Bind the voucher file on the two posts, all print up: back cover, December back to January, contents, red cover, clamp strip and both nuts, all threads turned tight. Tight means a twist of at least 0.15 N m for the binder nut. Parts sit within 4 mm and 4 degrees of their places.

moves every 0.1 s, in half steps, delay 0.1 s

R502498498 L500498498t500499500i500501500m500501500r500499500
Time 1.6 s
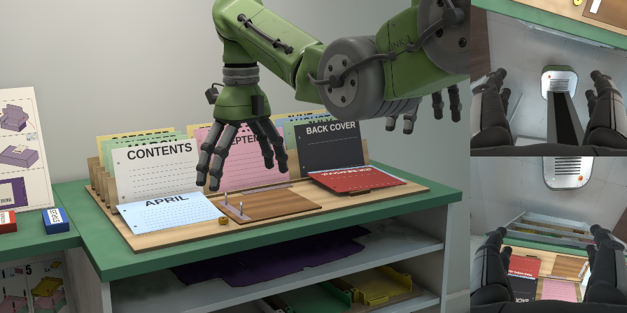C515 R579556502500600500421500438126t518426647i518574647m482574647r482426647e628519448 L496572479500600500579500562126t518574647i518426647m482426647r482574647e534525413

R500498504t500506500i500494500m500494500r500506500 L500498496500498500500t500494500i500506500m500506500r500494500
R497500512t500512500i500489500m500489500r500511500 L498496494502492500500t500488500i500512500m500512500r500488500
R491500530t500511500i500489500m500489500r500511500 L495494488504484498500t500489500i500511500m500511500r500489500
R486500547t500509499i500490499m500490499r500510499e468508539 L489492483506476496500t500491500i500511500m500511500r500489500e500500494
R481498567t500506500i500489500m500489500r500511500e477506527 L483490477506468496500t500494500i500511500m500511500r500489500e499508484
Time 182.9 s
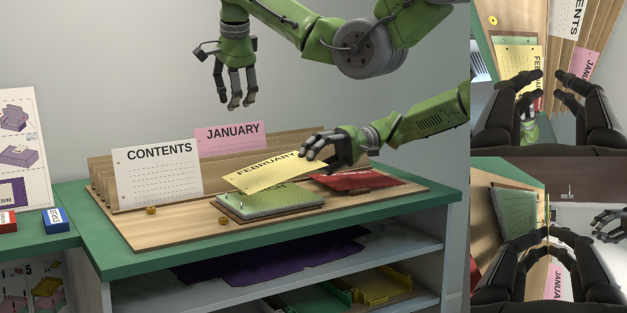C515 R533588559411514457489401490000t518495645i518505646m482504646r482494645e630538535 L493552549497594535455468583017t518517646i518483647m482483647r482517646e549521481

hold
hold
R492500494502500496500
R483500487502498494500
R479498485504498492500
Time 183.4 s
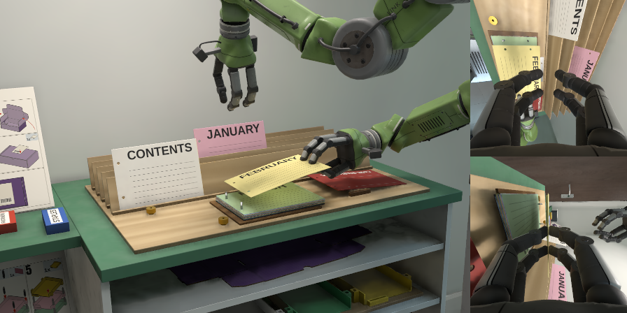C515 R534590558411515457487401493000t518495645i518505646m482504646r482494645e630538535 L493552550497594535455468583017t518517646i518483647m482483647r482517646e549521481

R481498485504498494500
R488506489
R496514496500500498500
R502514500
R502510502
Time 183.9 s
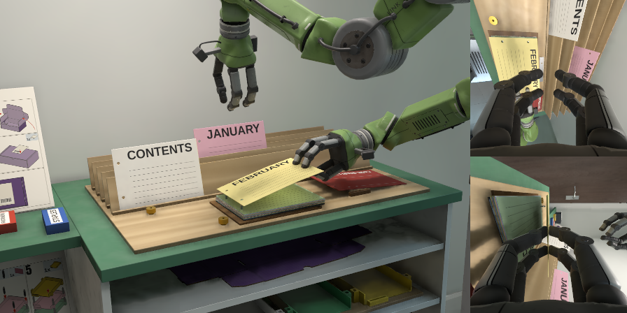C515 R530592555412519456483402491000t518495645i518505646m482504646r482494645e628537535 L493552549497594535455468583017t518517646i518483647m482483647r482517646e549521481

R502508500
R502506500
R502506500
R502506498
R502504498
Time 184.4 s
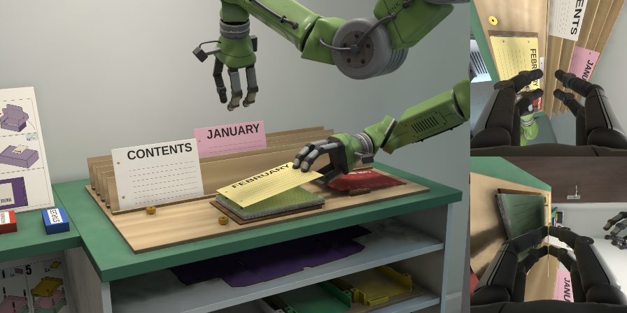C515 R530594556412520456482402491000t518495645i518505646m482504646r482494645e627537536 L493552549497594535455468583017t518517646i518483647m482483647r482517646e549521481

hold
hold
hold
R502500498t500516491i500475485m500475485r500524486 L500504510498500500500
Rt500499500i500499500m500499500r500501500 L497508524494500500500
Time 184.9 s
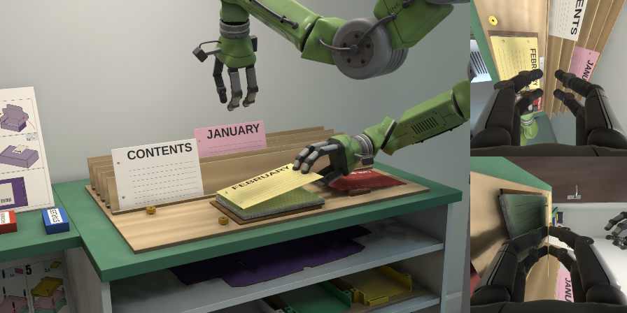C515 R530595556412520456482402491000t518495645i518505646m482504646r482494645e627538536 L493552550497594535455468583017t518517646i518483647m482483647r482517646e549521481

R502502500i500501500m500501500r500499500 L492516550488500499500
R500502500t500499500i500501500m500501500r500499500 L487522571484500499500
R500502500t500499499i500501499m500501499r500499499 L484528591482502497500
Rt500498499i500502499m500502499r500498499 L481530599480502497500
R502500500502500496500t500492500i500510500m500510500r500492500 L481532603478502499500
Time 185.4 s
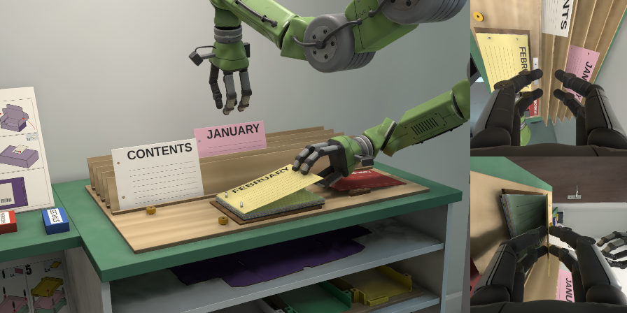C515 R530595555412520456482402491000t518492646i518507646m482507646r482491646e627538537 L490557563499597525455478586017t518517646i518483647m482483647r482517646e539520493

R504498498504500492500t500492501m500510500r500492501 L481532603478500499500
R506498498509500484500i500507501r500494501 L483532605480500499500
R508498498511500479500t500498501 L483530603480500499500
R514496505509500480500 L483528595482502501500
R522494509507500486500 L484524583486502501500
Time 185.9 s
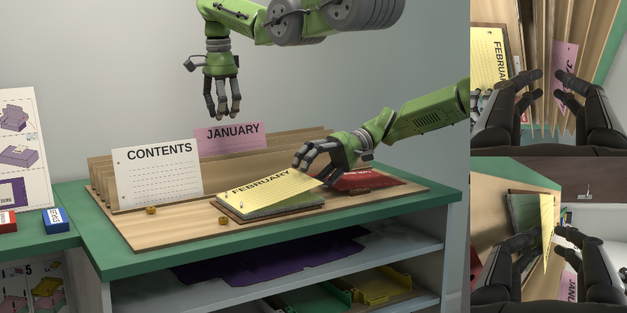C515 R531596556415533458471406485017t518483646i518517647m482517646r482483646e629537533 L484567592503600502456499590018t518517646i518483647m482483647r482517646e524510522

R529490517504498496500 L489518562490502500500
R531480524506498504500m500500501 L494510538494500500500
R515456531509496516500 L499504516
R496434536513492527500
R484424541516492533500
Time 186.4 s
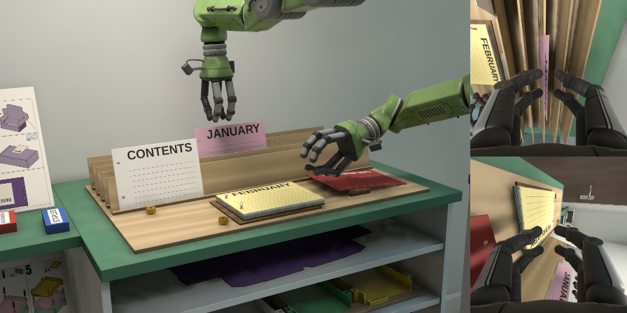C515 R536591561416535459471406480018t518483647i518517647m482517647r482483646e632536532 L482570604503600494456507590018t518517646i518483647m482483647r482517646e518499540

R484430539515492531500
R489446529511494523500
R493464518507496514500
R498482506504500508500
hold
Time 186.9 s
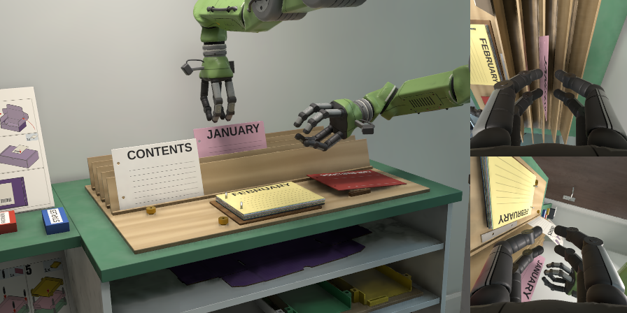C515 R533576570412520457494405468018t518483647i518517647m482517647r482483646e629535538 L482570604503600495456506590018t518517646i518483647m482483647r482517646e518499540

L502496496
R502500498
Rt500499500i500501500m500501500r500499501
R500500500502498502500 L502508496
R500498500506498504500i500501500r500499500 L504516494
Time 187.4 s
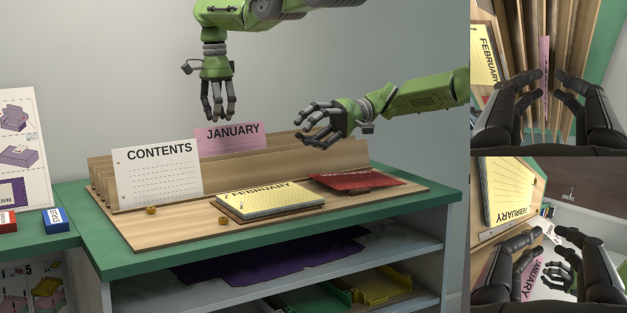C515 R533575570412519457495405468018t518483647i518517647m482517647r482482647e629535538 L482570604503600495456506590018t518517646i518483647m482483647r482517646e518499540

R502496500514498507500 L504526492
R502494498522496509500 L504532492t500498500i500503500m500504500r500498500
R500494498525496513500 L506530492t500495500i500505500m500506500r500495500
R500494500529494515500 L504520494i500505500
R500494500531494516500 L504510496t500495500i500505500m500506500r500495500
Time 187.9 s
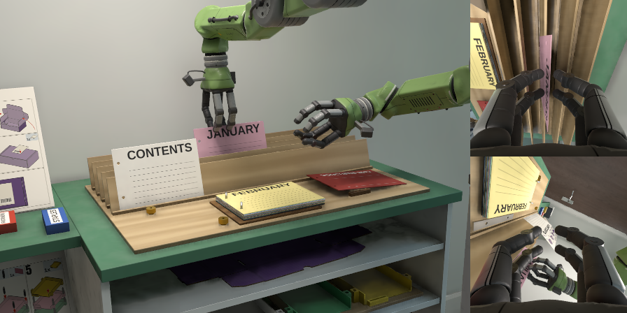C515 R532574570411518457504412453020t518482647i518518647m482518647r482482646e629535538 L483578603503600495456506590011t518513646i518486647m482487647r482514646e518502539

R500494502531494516500 L502502496t500495500i500506500m500506500r500495500
R500494500529494515500 Lt500495500i500506500m500506500r500495500
R502492500529494517500 L502498494t500495500i500506499m500505499r500495500
R502494500531494518500 L504496494t500496500r500495500
R500494500531496516500 L504496494t500489494i500518491m500519490r500482491
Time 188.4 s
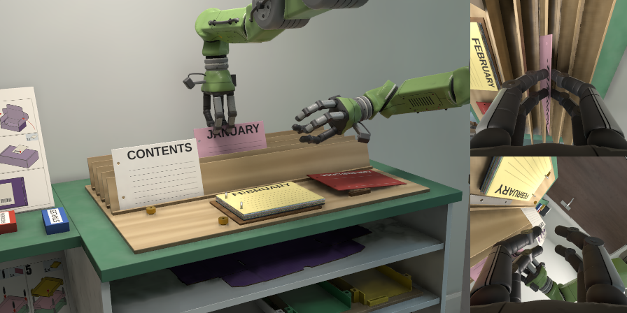C515 R532573571411518457517427434020t518482647i518518647m482518647r482482646e629536538 L483579602503600495456506590000t518507647i518492647m482493647r482509647e518503539

R500494500531496516500 L504486494t500477485i500534477m500535476r500467477
R500494500529494515500 L502470496t500469476i500544462m500545461r500457463
R500492502529494515500 L502444496t500470478i500543464m500544463r500459465
R500494502531494516500 L502424496t500471479r500459466
R502494500531494516500 L502406498
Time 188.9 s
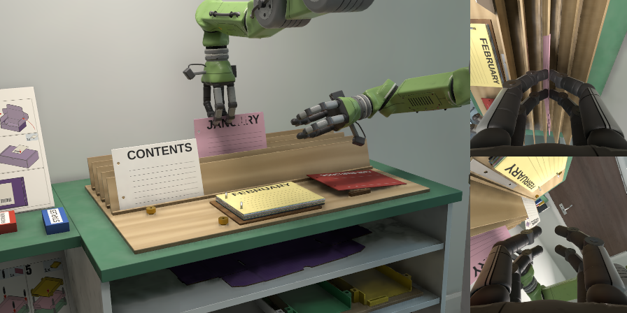C515 R532572572411516458531453417020t518482647i518518647m482518647r482482646e629536538 L483571602503600495456506590000t518504645i518494646m482495646r482505645e519502537

R502492500531494516500 L502402492500500500500m500543464
R500492500529494517500e498502504 L508418464504500500500e510480466
R500494500529494517500e496502506 L515442431510500500500
R500494498531494516500 L521470403514498499500
R500492498531496516500 L523490387516498499500
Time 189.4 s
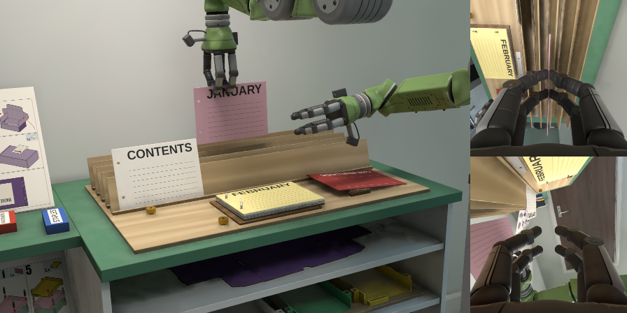C515 R531571572411515457540482410020t518482647i518518647m482518647r482482646e629537538 L485551594502600501456500590000t518504645i518494646m482495646r482505645e522499529

R500494500531496516500 L524502383516500499500
R500494502529494515500 L521506391516500499500
R500494502527494513500 L519512407514498499500
R502496502523496511500 L518518421512498499500
R502498502518498509500 L515522435510500498500
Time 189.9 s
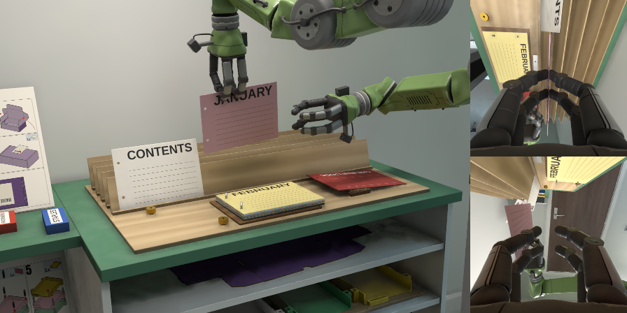C515 R531569572411514457545512411020t518482647i518518647m482518647r482482646e629537539 L490552567502599516455486588000t518504645i518494646m482495646r482505645e534511501

R502498500510498506500 L513524443508500498500
L511522446508500498500
R498498498502500500500 L510522450508500500500
R490500494 L510518456506500500500
R481502487t500503500i500497500m500496500r500502500 L510512466504500500500
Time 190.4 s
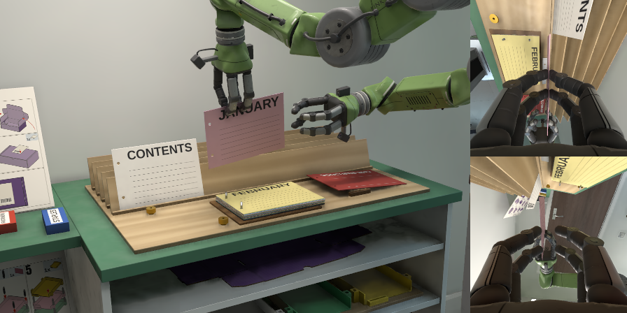C515 R531569573411514457545519413020t518482647i518518647m482518647r482482646e629538539 L493558554502597525455479587000t518504645i518494646m482495646r482505645e543517487

R465504480t500505500i500495500m500494500r500505500 L505506480
R453506476t500505500i500495500m500494500
R457506478t500505500i500495500m500494499r500505500
R471504485t500505500i500495500m500494499r500505500
R486502491t500505500i500495500m500494500r500505500
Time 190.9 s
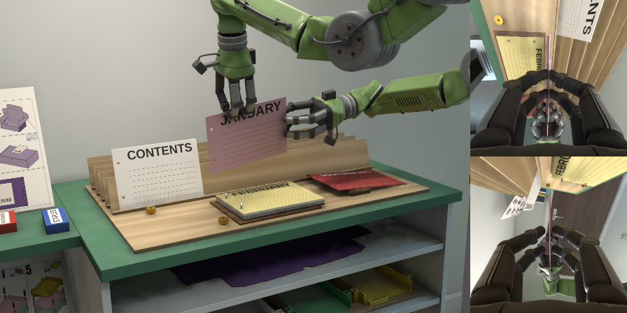C515 R522570568411514456546519413009t518488647i518513647m482512647r482487646e625537540 L493559551502597526455478586000t518504645i518494646m482495646r482505645e546518483

Rt500505500i500495500m500495500r500505500
Rt500505500i500495500m500496500r500505500
Rt500501500i500498500r500505500
Rt500512493i500482490m500482490r500517491 Lt500478486i500535476m500535476r500467477
Rt500524485i500465476m500465476r500533478 Lt500492496i500513494m500513494r500487494
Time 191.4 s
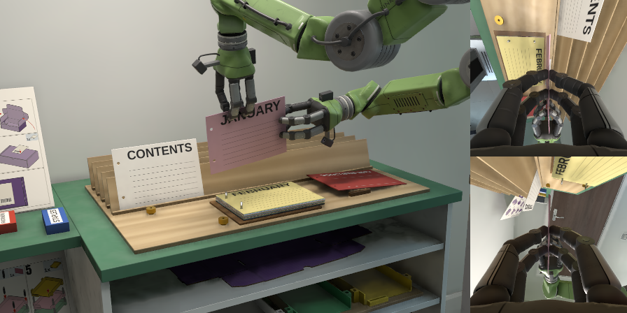C515 R520571567411514457545519413000t518493647i518508647m482507647r482493647e624537540 L494559551502597526455478586000t518504645i518494646m482495646r482505645e546518483

Rt500532477i500456463m500455462r500542464 Lt500501500i500500501m500500501r500500501
Rm500457463 Lt500501500i500499500m500499500r500501500
R502498498i500457465m500457464r500541466 Lt500501499i500499499m500499499r500501499
Lt500501499i500498499m500499499r500501499
Lt500505499i500494499m500493499r500505499
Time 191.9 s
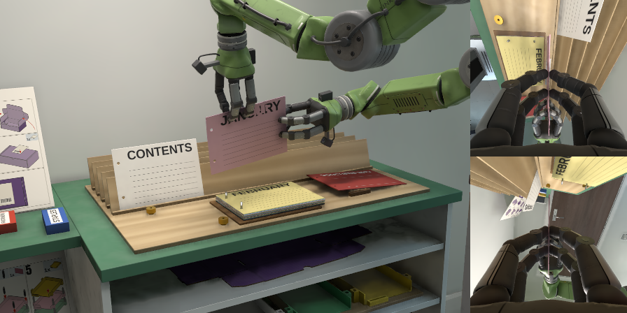C515 R520571567411514457545519413000t518496645i518506646m482505646r482495645e624537540 L493559551502597526455478586000t518508645i518492646m482493646r482508646e546518483

Lt500507501i500493500m500491500r500507500
Lm500493501r500506501
Lm500497501
L502496498t500503501i500497501m500498501r500503501
L502486496m500498500
